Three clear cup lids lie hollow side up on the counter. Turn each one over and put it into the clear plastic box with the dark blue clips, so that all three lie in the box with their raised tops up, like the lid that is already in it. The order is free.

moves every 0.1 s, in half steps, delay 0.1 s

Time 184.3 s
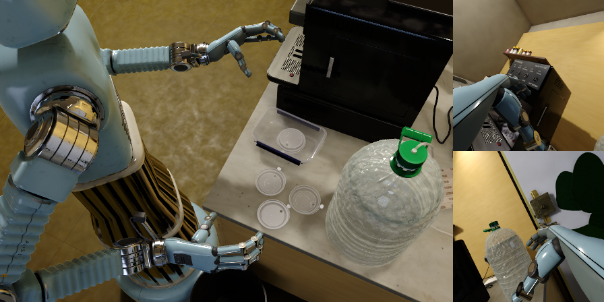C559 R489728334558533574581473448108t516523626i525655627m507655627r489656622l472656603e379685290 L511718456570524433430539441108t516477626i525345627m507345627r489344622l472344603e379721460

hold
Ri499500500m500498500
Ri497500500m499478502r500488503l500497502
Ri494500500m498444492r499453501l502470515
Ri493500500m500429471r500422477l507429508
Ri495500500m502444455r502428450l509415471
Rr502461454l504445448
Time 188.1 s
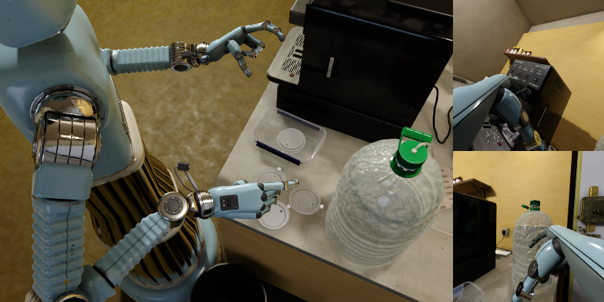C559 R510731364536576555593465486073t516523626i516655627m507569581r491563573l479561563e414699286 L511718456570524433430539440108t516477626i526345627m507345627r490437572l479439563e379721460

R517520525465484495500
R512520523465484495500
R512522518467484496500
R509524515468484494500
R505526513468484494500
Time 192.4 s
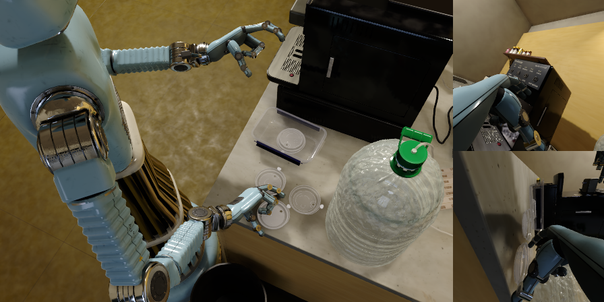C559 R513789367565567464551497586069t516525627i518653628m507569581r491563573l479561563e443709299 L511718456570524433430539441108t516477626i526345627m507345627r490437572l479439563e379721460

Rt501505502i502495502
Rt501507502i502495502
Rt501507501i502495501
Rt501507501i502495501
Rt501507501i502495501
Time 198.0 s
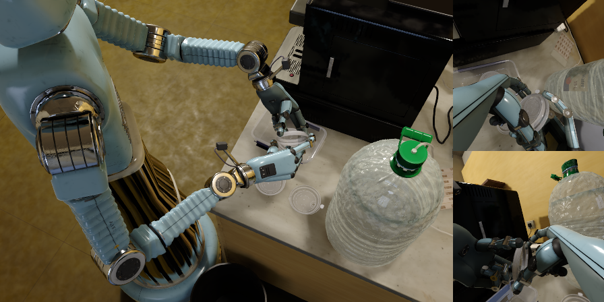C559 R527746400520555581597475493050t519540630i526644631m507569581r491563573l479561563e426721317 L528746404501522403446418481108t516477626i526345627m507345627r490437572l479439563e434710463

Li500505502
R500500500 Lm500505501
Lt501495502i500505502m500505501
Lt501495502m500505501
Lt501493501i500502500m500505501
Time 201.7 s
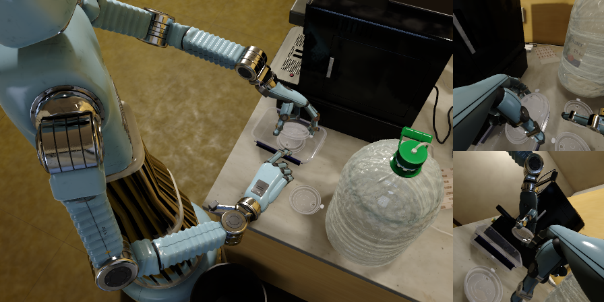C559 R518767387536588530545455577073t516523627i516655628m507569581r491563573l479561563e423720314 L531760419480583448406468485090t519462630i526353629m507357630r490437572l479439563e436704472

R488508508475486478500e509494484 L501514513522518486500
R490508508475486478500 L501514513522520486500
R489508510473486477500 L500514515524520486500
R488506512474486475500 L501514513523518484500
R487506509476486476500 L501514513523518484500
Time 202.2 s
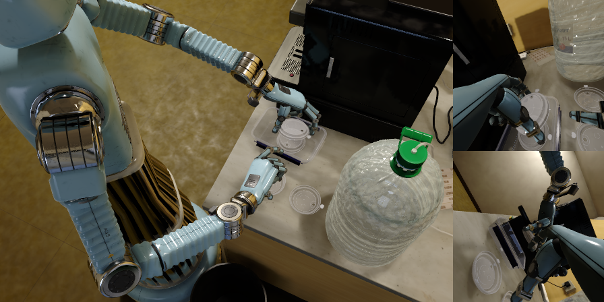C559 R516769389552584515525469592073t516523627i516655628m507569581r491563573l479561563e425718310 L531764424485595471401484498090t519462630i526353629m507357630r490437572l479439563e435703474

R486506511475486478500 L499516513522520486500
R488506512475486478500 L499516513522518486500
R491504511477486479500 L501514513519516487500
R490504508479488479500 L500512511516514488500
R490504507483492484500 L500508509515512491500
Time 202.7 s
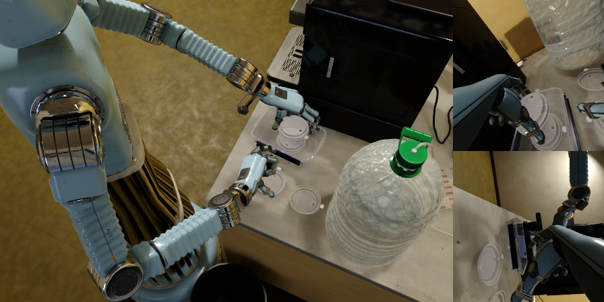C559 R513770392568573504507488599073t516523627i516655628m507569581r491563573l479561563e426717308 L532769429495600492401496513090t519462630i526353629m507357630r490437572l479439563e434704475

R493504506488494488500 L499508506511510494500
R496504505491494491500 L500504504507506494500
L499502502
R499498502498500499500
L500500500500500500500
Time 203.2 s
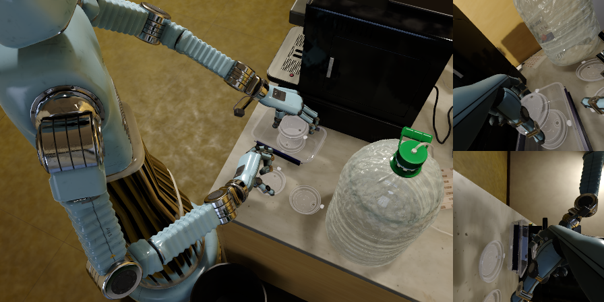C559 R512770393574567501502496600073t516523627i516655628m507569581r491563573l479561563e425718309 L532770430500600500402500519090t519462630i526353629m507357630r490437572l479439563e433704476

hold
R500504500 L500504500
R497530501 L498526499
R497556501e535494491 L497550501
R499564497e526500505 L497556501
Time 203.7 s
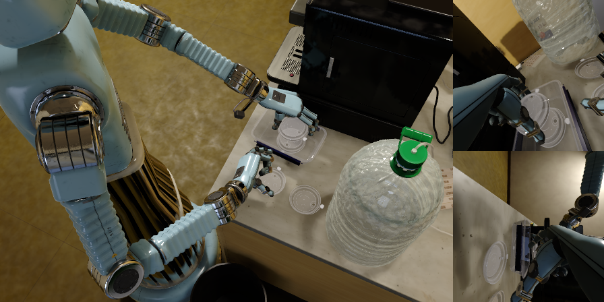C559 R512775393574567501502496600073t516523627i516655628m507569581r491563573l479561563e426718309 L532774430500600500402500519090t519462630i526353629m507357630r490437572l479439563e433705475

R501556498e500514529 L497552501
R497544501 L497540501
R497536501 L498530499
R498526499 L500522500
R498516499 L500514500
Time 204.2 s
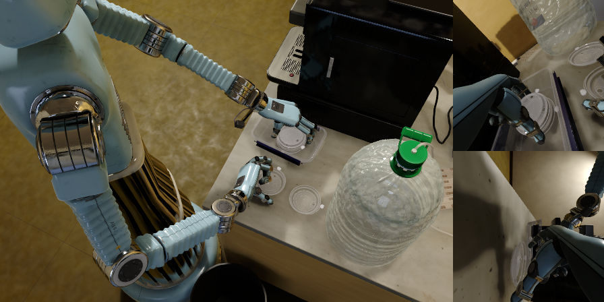C559 R512788393574567501502496600073t516523627i516655628m507569581r491563573l479561563e427721316 L531786430500600499402500519090t519462630i526353629m507357630r490437572l479439563e433708468

R500506500 L499506502
hold
R500500500
hold
hold
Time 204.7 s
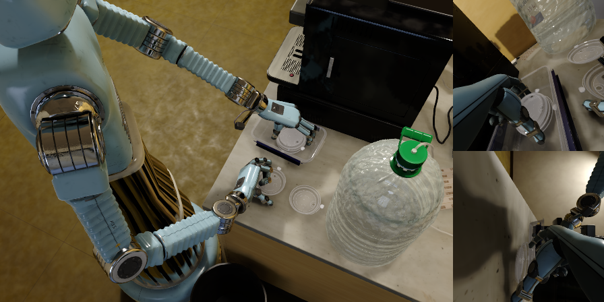C559 R512789393574567501502496600073t516523627i516655628m507569581r491563573l479561563e426722318 L532787431500600500402500519090t519462630i526353629m507357630r490437572l479439563e433709467

hold
hold
hold
hold
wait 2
Ri503501499
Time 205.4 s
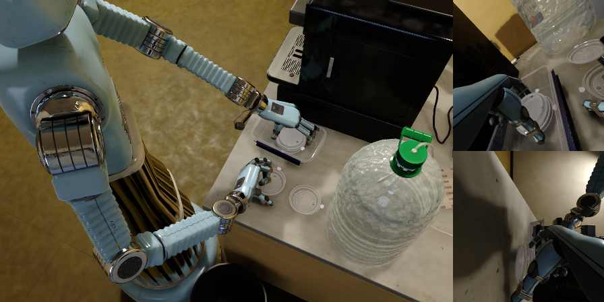C559 R512789393574567501502497600073t516523627i516655628m507569581r491563573l479561563e426721318 L532787431500600500402500519090t519462630i526353629m507357630r490437572l479439563e433709467

Rt500502500i503497501
Ri503495502
Rt500505502i502495502
Rt500505502i502495502
Rt501507502i502495502
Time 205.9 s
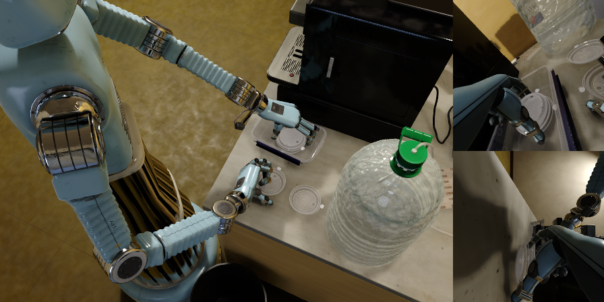C559 R512789393574567501502497600068t516525627i520651629m507569581r491563573l479561563e426721318 L532787431500600500402500519090t519462630i526353629m507357630r490437572l479439563e433709467

Rt501507501i502495501
Rt501507501i502495501
Rt501507501i502495501
Rt501507501i502495501
Rt501507501i502495501
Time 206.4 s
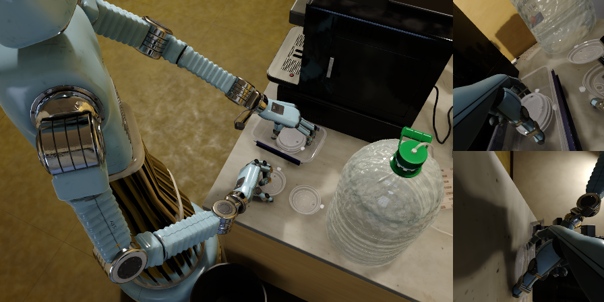C559 R512789393574567501502497600053t518536630i523643631m507569581r491563573l479561563e426721318 L532787431500600500402500519090t519462630i526353629m507357630r490437572l479439563e433709467

Rt501507501
Lt500496501i500502501m500504501
Ri501494501 Lt500499500i500501500m500501500
R500496500 Lt500501500i500499500m500499500
R502468501503502503500 Lt500503497i500497500m500497500
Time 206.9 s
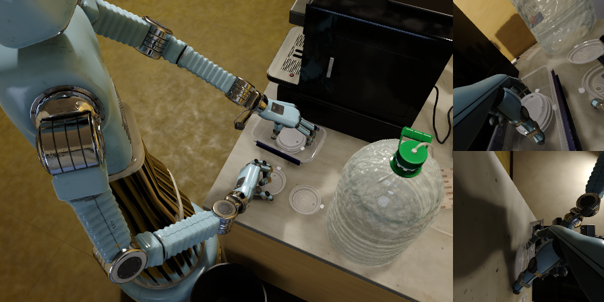C559 R512789393574567501502496600050t518540630i526644631m507569581r491563573l479561563e426721318 L532787431500600500402500519092t518463630i526353629m507356630r490437572l479439563e433709467

R506438501508504506500e529472441 Lt500506498i500496500m500495500
R508432501517508512500 Lt499512497i500495500m500491499
R512440503525512518500 L501494498i500496499m500493498
R515450507528514521500 L500464500t498507499m500495498e500488524
R515456505528514521500 L498430499497498501500e496480542
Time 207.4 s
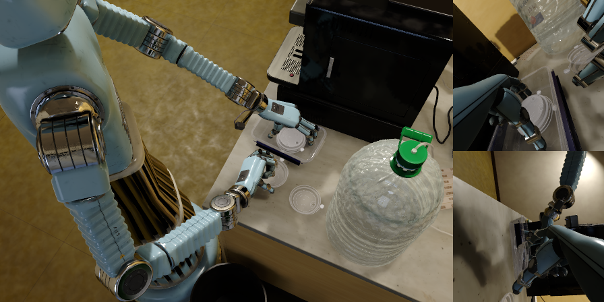C559 R514775393567574505511483598050t518540630i526644631m507569581r491563573l479561563e431716308 L532786430500600500402500519108t518475627i526346628m507347629r490437572l479439563e433709467

R514462504529516519500 L494414495491490505500t499502499e490482542
R513466501528516521500 L491416491483480508500e489488530
R514468502528514521500 L487434490480476511500e488496517
R516468503529514519500 L486454492477474512500
R514470504529516519500 L487468490475472511500i500499499m499500499
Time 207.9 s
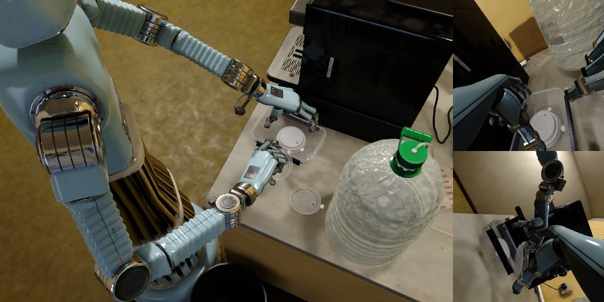C559 R517766395552584518530462588050t518540630i527644631m507569581r491563573l479561563e431716308 L529766428495599487400496505108t516477626i526345628m507345628r490437572l479439563e431705476

R514472502528516521500 L485476489475472513500
R514474502528514521500 L487480490476474514500
R514474502527514519500 L490482489477476512500
R513476501526516520500 L493480490475476513500
R513476501528516521500 L495480491473476512500
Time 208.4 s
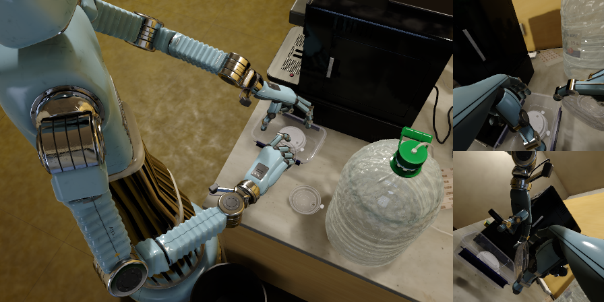C559 R520758396539586534550449570050t518540630i527644631m507569581r491563573l479561563e428718311 L526759424490592462403483482108t516477626i526345627m506345627r490437572l479439563e427709473

R514476502529514519500 L497480492473478512500
R514476502529514519500 L497478492475478513500
R513476501526516520500 L500476491472480514500
R513476501526516520500 L502476490470480513500
R513478501528514521500 L506478492472480514500
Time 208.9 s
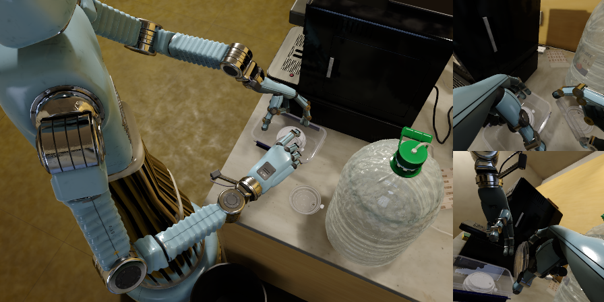C559 R524751397528581552570446547050t518540630i527644631m507569581r491563573l479561563e428719312 L525752421490577437412464469108t516477626i526345627m506345627r490437572l479439563e427711470

R512480503528514521500 L505476494472482514500
R512480503529516519500 L508474493470482513500
R512478503529516519500 L508476493470482513500
R512480503526516520500 L508476493470482513500
R513480501526514520500 L509474491471482511500
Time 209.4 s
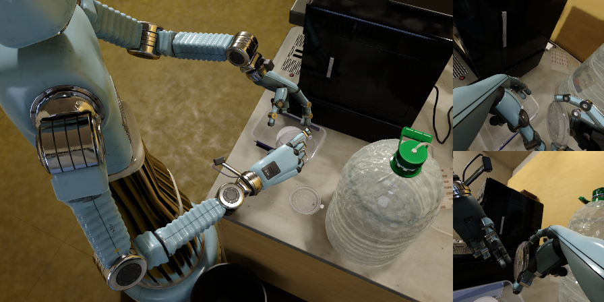C559 R527745399522569569585452522050t518540630i527644631m507569581r491563573l479561563e427720314 L527745418495555417424444467108t516477626i526345627m506345627r490437572l479439563e429711467

R513480501526514520500 L509474491471484511500
R510482502527514519500e498504510 L508476493471484511500
R510484502523512517500e493506515 L510480493474486510500
R507486503518510514500 L507484494479488508500
R505488502513508510500 L504486495484492506500
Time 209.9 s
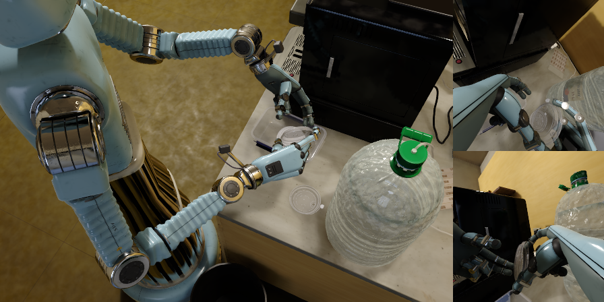C559 R530740400519555581594466501050t518540630i527644631m507569581r491563573l479561563e428720315 L530738415504531405435429474108t516477626i526345627m506345627r490437572l479439563e430712464

R502492501510506507500 L502490496489494504500
R502496501 L501496498495496502500
hold
R500500500500500500500
hold
L500500496
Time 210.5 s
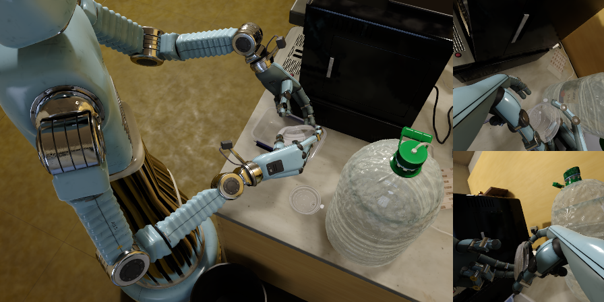C559 R531738400520551583595471495050t518540630i527644631m507569581r491563573l479561563e428721317 L531736414507525403438425476108t516477626i526345627m506345627r490437572l479439563e430712462

L501504478e504498495
L505508460
L504510458
L502508466
L502506477
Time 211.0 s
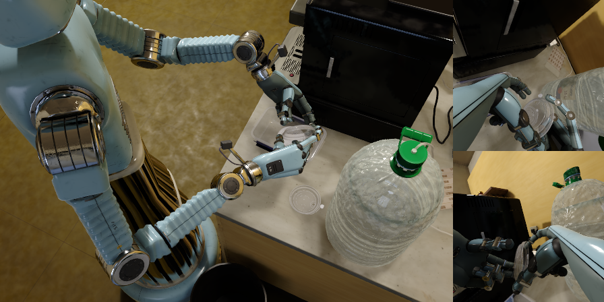C559 R531738400520551583595471495050t518540630i527644631m507569581r491563573l479561563e428721317 L532737407507525403438425476108t516477626i526345627m506345627r490437572l479439563e431713459

L502502486e505498502
L501500494e503496508
Le500498504
hold
hold
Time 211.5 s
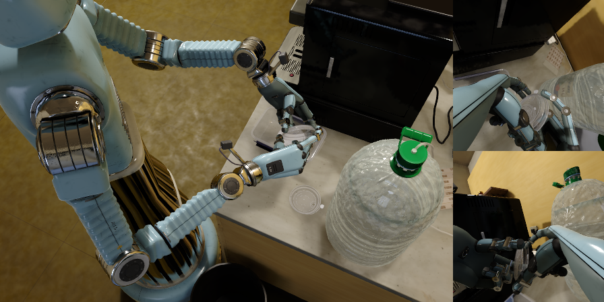C559 R531738400520551583595471495050t518540630i527644631m507569581r491563573l479561563e428721317 L532738404507525403438425476108t516477626i526345627m506345627r490437572l479439563e432712459

Lt500499500i499502500m500505501
Lt500497501i500505502
L498500499t500497501i500505502m500505501
Lt501495502i500505502m500505501
Lt501495501i500504501m500505501
Lt501493502m500505501
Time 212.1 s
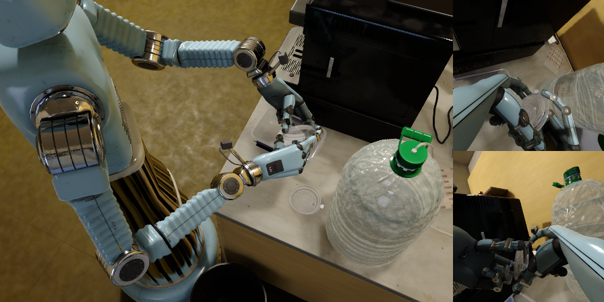C559 R531738400520551583595471495050t518540630i527644631m507569581r491563573l479561563e428721317 L532738404507525403438425476106t517473628i526350629m506352628r490437572l479439563e432713459

Lt501493501i500502500m500505501
Lt501493501i500502500m501505501
Lt501493501i500502500m501505501
Lt501493501i500502500m501505501
R500500500 Lt500493501
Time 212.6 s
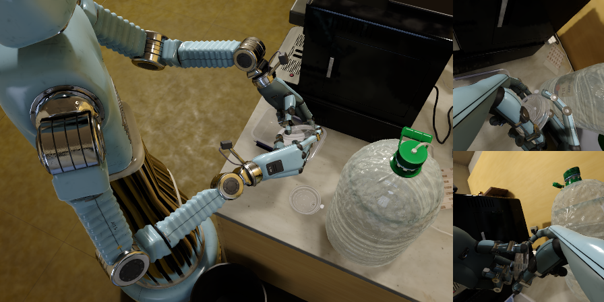C559 R531738400520551583595471495050t519540630i527644631m507569581r491563573l479561563e428721317 L532738404507525403438425476092t518464630i526354629m507357629r490437572l479439563e432713459

Li499503501
Rt500503500i499495501
Rt500501500i500498500
Rt501500500i500501500
Rt501497498i501503501
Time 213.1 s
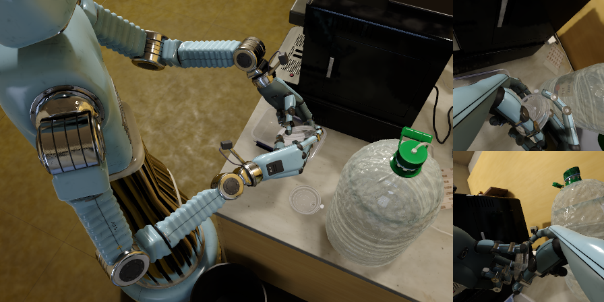C559 R531738400520551583595471495051t518539630i526645630m507569581r491563573l479561563e428721317 L532738404507525403438425476091t518462630i525353629m507356630r490437572l479439563e432713459

R499500497t500494498i501503501 L500500500
R501506478494500499500t498487497i495506499
R504514458487500499500t498488498i492506497 L500500500
R505518460478500499500i492505497 L501506503507508494500
R505518474470500498500t499496499 L501512507514514489500
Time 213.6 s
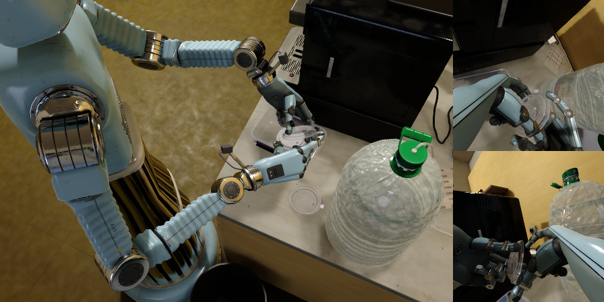C559 R531740395520555581595470497066t517527627i522652630m507569581r491563573l479561563e429719312 L532738404507525403438425476091t518462630i525353629m507356630r490437572l479439563e432712459

R505516485467500496500i497501499 L503516512520518485500
R503518488466500498500t499498499 L502518514523520482500
R504516491466500498500 L501518513523522482500
R504516491466498498500 L501518512523522482500
R503516493466498498500e537480486 L503518512523522482500
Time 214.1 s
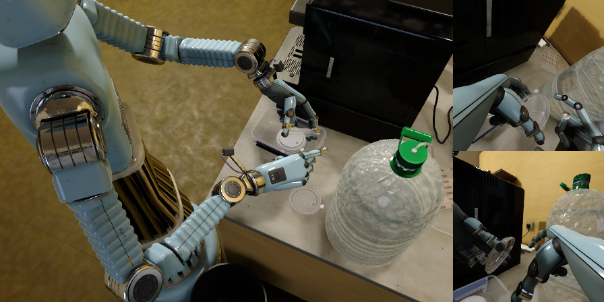C559 R532746390522576561595468506071t516524626i517655628m507569581r491563573l479561563e439712302 L532743407495542409424439476091t518462630i525353629m507356630r490437572l479439563e433711463

R502516495466500498500e533486495 L501518512523522482500
R502516495467500496500 L501518513523522482500
R502516495466500498500 L501518513523520482500
R502516495466500498500 L501518512523522484500
R502518496466498498500 L501518512523522484500
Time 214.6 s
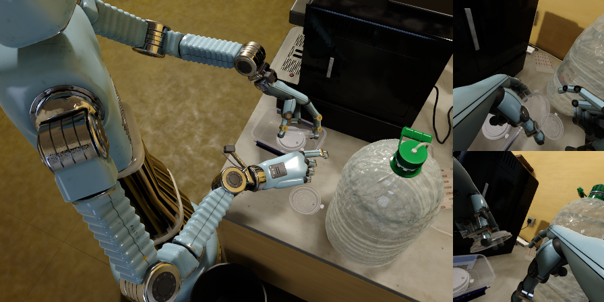C559 R533751386524591533594469516071t516524626i516655628m507569581r491563573l479561563e449707300 L532749411487563424411459482091t518462630i525353629m507356630r490437572l479439563e433709467

R503518499466498498500 L501518513521522483500
R503518499466500498500 L499520513521522483500
R501518498467500496500 L499518513523522482500
R503518499467500496500 L499518513523522484500
R503518499466500498500 L499518513523524484500
